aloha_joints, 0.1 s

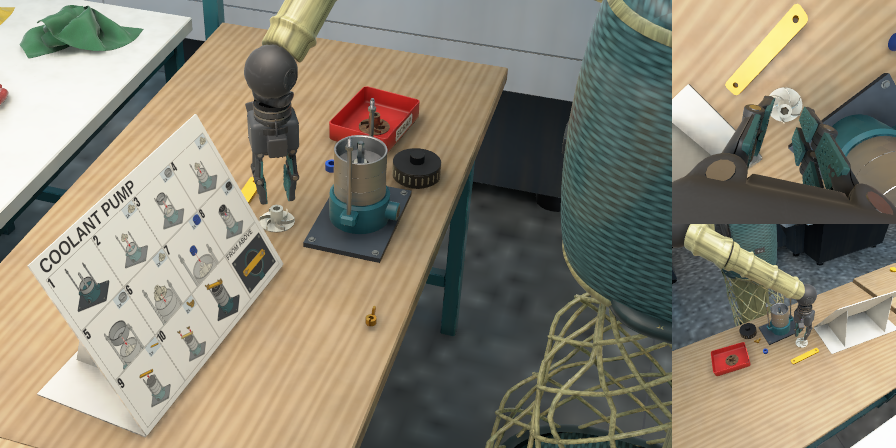R joints 115 19 47 107 -74 -53 -47, 683 -11 79, 1 -1 -100, -86 -51 0, 36. Torso joints 657. Camera 122 1357 1131, 25 -75 -61, -95 -31 0
[2.007, 0.336, 0.825, 1.866, -1.286, -0.929, -0.829, 0.32, 0.657]

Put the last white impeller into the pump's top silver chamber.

[1.979, 0.326, 0.809, 1.859, -1.313, -0.904, -0.822, 0.32, 0.657]
